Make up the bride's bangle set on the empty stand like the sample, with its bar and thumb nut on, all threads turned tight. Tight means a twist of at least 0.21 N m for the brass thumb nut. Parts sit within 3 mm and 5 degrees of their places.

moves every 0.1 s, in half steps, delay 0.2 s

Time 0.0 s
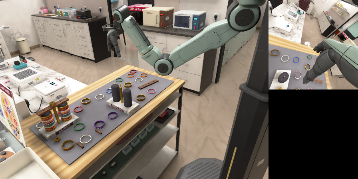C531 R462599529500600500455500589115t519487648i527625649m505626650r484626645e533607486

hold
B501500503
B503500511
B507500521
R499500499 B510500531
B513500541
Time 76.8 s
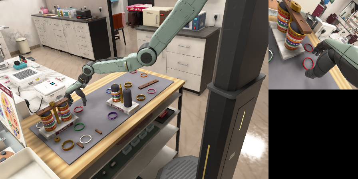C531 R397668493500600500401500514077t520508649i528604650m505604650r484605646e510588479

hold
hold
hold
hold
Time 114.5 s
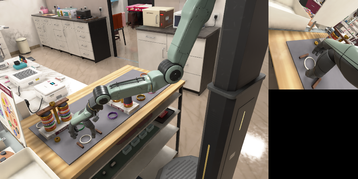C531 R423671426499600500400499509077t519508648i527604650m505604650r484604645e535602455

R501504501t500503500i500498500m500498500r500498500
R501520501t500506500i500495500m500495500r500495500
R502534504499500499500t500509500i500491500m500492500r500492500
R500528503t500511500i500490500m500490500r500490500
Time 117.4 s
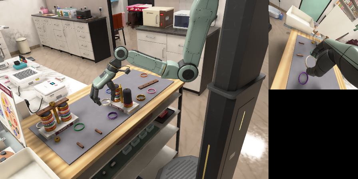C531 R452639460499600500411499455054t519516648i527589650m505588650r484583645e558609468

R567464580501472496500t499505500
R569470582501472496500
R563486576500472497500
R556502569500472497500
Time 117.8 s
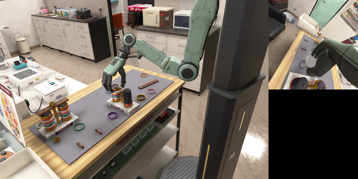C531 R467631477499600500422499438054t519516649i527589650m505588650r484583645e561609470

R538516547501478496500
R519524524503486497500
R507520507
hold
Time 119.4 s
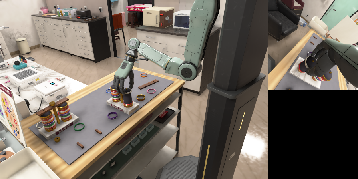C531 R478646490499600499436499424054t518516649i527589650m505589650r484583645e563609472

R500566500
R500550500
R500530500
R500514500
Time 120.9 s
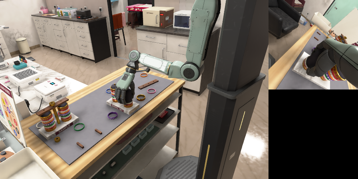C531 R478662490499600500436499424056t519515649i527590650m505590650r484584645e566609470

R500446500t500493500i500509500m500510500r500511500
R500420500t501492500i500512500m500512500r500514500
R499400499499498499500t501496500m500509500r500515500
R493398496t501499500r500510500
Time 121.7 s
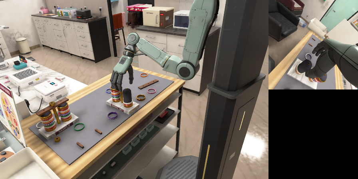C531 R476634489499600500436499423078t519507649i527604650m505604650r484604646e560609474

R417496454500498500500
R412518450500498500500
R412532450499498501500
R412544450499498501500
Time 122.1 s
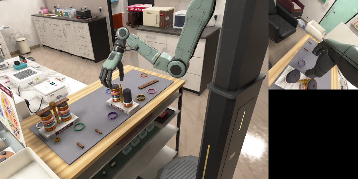C531 R462627481500600500438500422077t519508649i527604650m505604650r484604646e548606477

R414550451500498503500
R417554454500498503500
R418558456499498504500
R421560455499498504500
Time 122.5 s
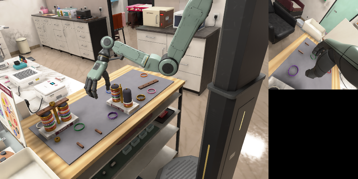C531 R442636470501600500440500420077t519508649i527604650m505604650r484604646e536603476

R427562458500498503500
R433560464500498503500
R441558469
R450556472500498503500
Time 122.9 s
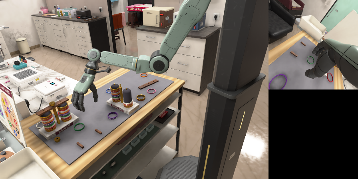C531 R425649460501600499441500419077t519508649i527604650m505604650r484604646e523597474

R460554478
R468552484
R474550487500500503500
R483542492
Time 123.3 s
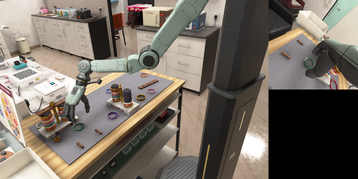C531 R414661454501600499442500418077t519508649i527604650m505604650r484604646e510589473

R493532499
R499518501
hold
hold
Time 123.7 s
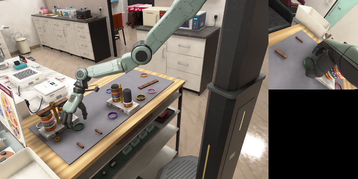C531 R410670451501600499443500418077t519508649i527604650m505604650r484604646e503583473

hold
R499522499t500502500i500498500m500498500r500498500
R497538497501498501500t500505500i500494500m500494500r500495500
R499528499t500509500i500491500m500491500r500491500
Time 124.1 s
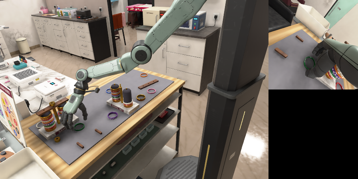C531 R410671452500600499443499418077t519508649i527604650m505604650r484604646e503583473

R500512500t500511500i500489500m500490500r500490500
Rt499512500i500489500m500488500r500489500
R503510500i500494500m500489500r500495500
R503512500t500511500i500495500m500496500r500495500
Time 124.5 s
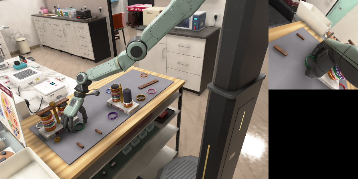C531 R409675451499600500443499418067t520510649i527596650m505597650r484596646e497577473

R503514500t500511500i500495500m500498500r500496500
Rt500512500
Rt500513500i500494500
R503512500t500503499i500498499r500498500
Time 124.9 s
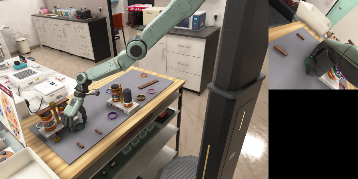C531 R409675451500600500443500418058t520513649i527592650m505588650r484588646e497577473

R504508501t500503499i500497499m500498499r500497500
R504502501t500505499i500496499m500496499
R504494501r500497500
R503476500
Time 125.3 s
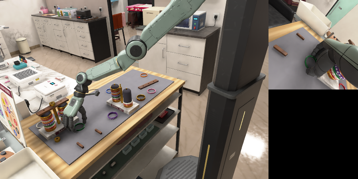C531 R409675451500600500443500418056t520515649i528591650m505588650r484585646e497577473

R501456501499502501500
R511450505
R522452512
R527454515
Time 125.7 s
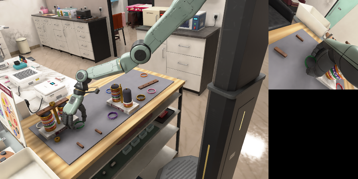C531 R409670451499600500443499418054t520515649i528589650m505587650r484582646e503583473

R532454516501502499500
R543454524
R553452531499502499500
R563450538499502499500
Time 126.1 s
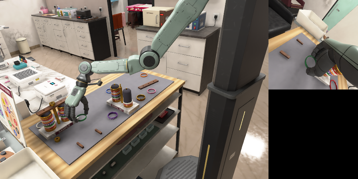C531 R415660454499600500442499418054t520515649i528589650m505587650r484582646e514591473

R573450542500502497500
R580452546500504497500
R582454547
R585458547500502497500
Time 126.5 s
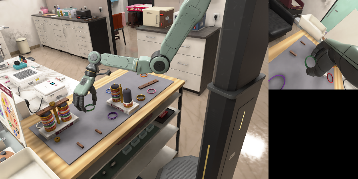C531 R428649462499600499441499419054t520515649i528589650m505587650r484582646e527599475

R586458549500502497500
R586460549500502497500
R586460549500502497500
R586464549500502497500
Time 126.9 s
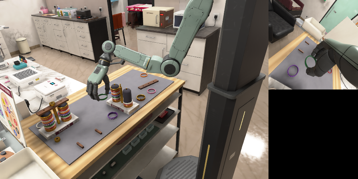C531 R446639472498600499439498421054t520515649i528589650m505587650r484582646e541605476

R588468550
R585482547500502497500
R578498543
R557514532501502496500
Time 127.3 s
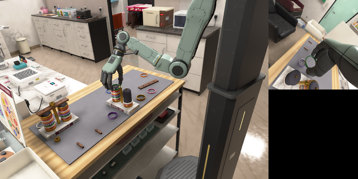C531 R465631483498600499438498422054t520515649i528589650m505587650r484582646e552607476

R529524519503502497500
R510520507
hold
R500502500
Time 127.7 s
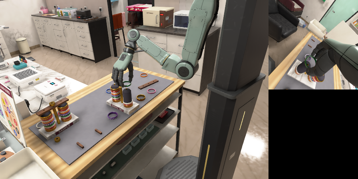C531 R478633490499600500436499423054t520515649i528589650m505587650r484582646e560609474

hold
hold
R499506501
R496514502
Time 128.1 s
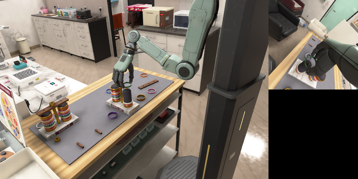C531 R478634490499600500436500423054t520515649i528589650m505587650r484582646e561609473

R496528502
R499542501
R500552500
R500556500
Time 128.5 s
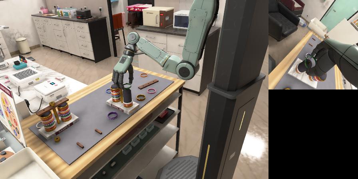C531 R477637490500600500436500423054t520515649i528589650m505587650r484582646e561609473

R500562500
R500572500
R500566500
R501544501
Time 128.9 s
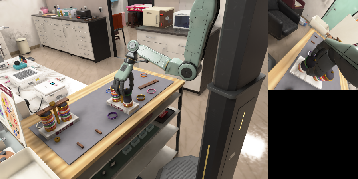C531 R477650490500600500436500423054t520515649i528589650m505587650r484582646e564609472

R501524501
hold
hold
hold
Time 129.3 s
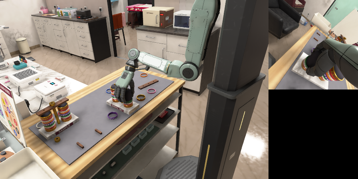C531 R477661490500600500436500423054t520515649i528589650m505587650r484582646e565609471

hold
Rt500502500i500499500m500499500
R500498500t500499500i500501500m500501500
Rr500501500
R500496500t500499500i500501500m500501500
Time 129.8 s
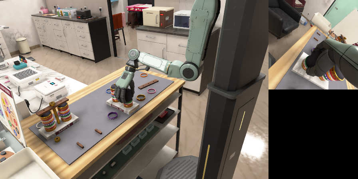C531 R477661490499600500436500423054t520515649i528590650m505587650r484582646e565609471

R500494500t500499500i500501500m500501500r500502500
R500490500t500498500i500502500m500502500r500502500
R500474500t500496500i500507500m500508500r500509500
R500452500t500493500i500510500m500513500r500513500
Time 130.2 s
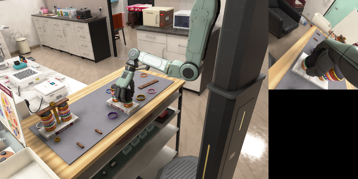C531 R477660490499600500436500423057t520514649i528591650m505589650r484584646e565609471

R500428500499506501500t500493500i500511500m500513500r500515500
R499410499499512501500t500496500r500513500
R491406492499518499500t500499500
R478416482499522499500t500501500
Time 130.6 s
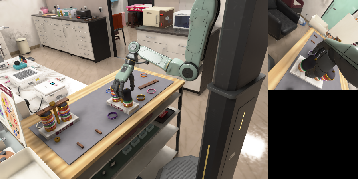C531 R477647490499600500434499425076t520507649i528602650m505602650r484598646e565609471

R459448467499522499500
R442482453500522500500t500501500r500501500
R436516448500522500500
R438544449500524500500
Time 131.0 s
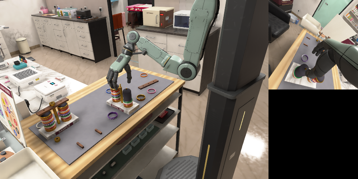C531 R471632485499600500423499437077t520507649i528604650m505604650r484604646e562609472

R449568458499524501500
R461584466500522503500
R472594477500522503500
R483600486500524503500
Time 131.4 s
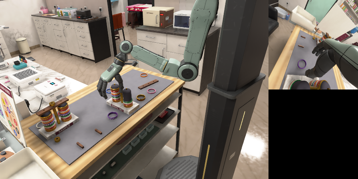C531 R458643475500600500413500451077t520508649i528604650m505604650r484605646e561609470

R491598492500524503500
R497586494500522503500
R499562499500516503500
R501540499500510503500
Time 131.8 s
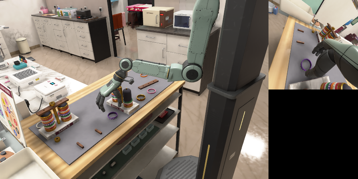C531 R454664472500600500406500467077t520508649i528604650m505604650r484605646e565609468

R501520501501506501500
hold
R500502500500500500500
R501500499
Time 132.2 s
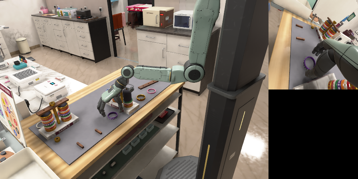C531 R454671472499600500403499474077t520508649i528604650m505604650r484605646e567610467

R500502500t500502500i499497500m500498500r500499500
R500514500t500505500i499494500m500495500r500495500
R501526499499500499500t500508500i500491500m500491500r500492500
R501522499t500510500i500489500m500490500r500490500
R500510500t500511500i500489500m500489500r500489500
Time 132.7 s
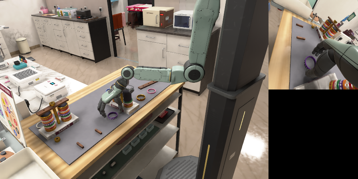C531 R455673472499600500403499474071t520511649i527600650m505601650r484602646e567610467

Rt500510500i500495500m500495500r500490500
Rt500497500i500501500m500494500r500495500
R501500501t500501500i500498500m500499500r500496500
Rt500505499i500496500m500498499
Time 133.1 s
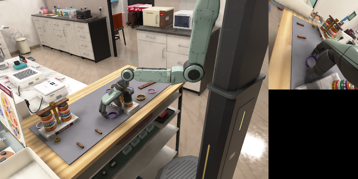C531 R455675472500600499403500474055t520518649i527592650m505592650r484589646e566610467

Rt500508499m500500499
R500498500t500508499i500496499m500498499r500498500
R500492500i500495499m500496499r500498500
R500486500
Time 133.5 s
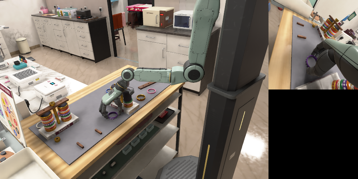C531 R455675472500600499403500474054t520518649i527591650m505591650r484586646e567610467

R500468500500494500500
R501446501500486500500
R504418504500480500500
R510400510500476500500
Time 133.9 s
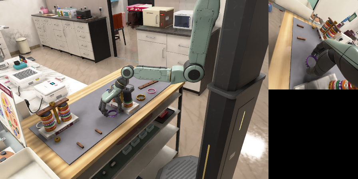C531 R455670472500600500404499471054t520518649i527591650m505591650r484584646e567610467

R520396516500472500500
R530398523499472499500
R541404533500472497500
R551412542500472497500
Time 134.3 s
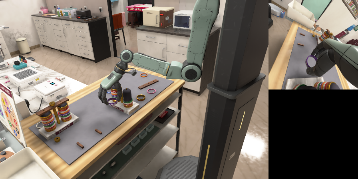C531 R458648474498600500411499453054t520518649i527591650m505591650r484584646e564609468

R559426548500474497500
R562442551500474497500
R556472545500472497500
R546504536500472497500
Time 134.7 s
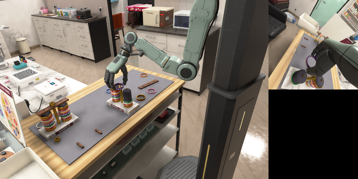C531 R470630484498600500423499437054t520518649i527591650m505591650r484584646e561609471

R526526522500480497500
R509530508500488497500
R503520500500494497500
hold
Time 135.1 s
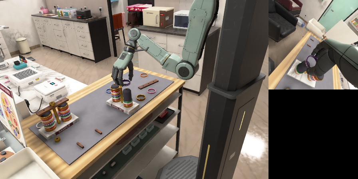C531 R478632490499600499435499424054t520518649i527591650m505591650r484584646e560609474

hold
hold
R501508501
R503518503500500497500
R503532503
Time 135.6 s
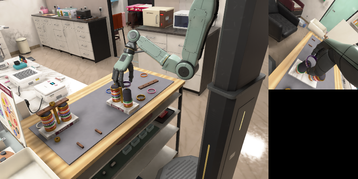C531 R478633490500600499436499423054t520518649i527591650m505591650r484584646e560609474

R501544501
R501550499
R500552500500500500500
R500560500
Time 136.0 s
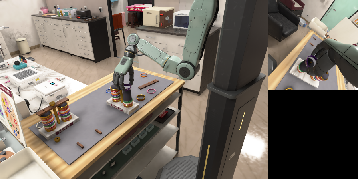C531 R478640490501600499436500423054t520518649i527591650m505591650r484584646e562609473

R501566501
R501554501
R501534501
R501516499
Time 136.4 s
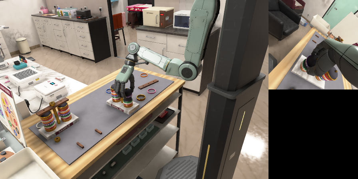C531 R478653490502600499436500423054t520518649i528591650m505591650r484584646e564609471

hold
R501500501
hold
Rt501505500i499496500m501498500
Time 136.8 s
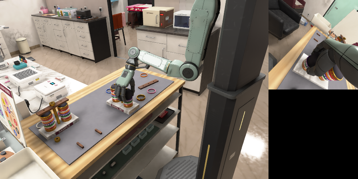C531 R478658490501600499436500423054t520518649i528591650m505591650r484584646e565609471

Rt500502500i500499500m500499500
R500498500t500499500i500501500m499500500
R500496500m500501500r500501500
Rt500499500i500501500r500502500
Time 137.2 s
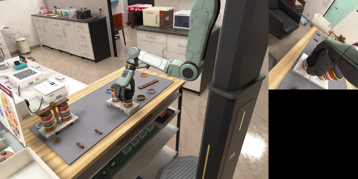C531 R479658490501600499436500423055t519518649i527591650m505591650r484584646e565609471

R500496500t500499500i500501500m500501500
R500488500t500497500i500503500m500503500r500504500
R500468500t500494500i500507500m500508500r500508500
R499446501500502500500t500491500i500510500m501510500r500514500
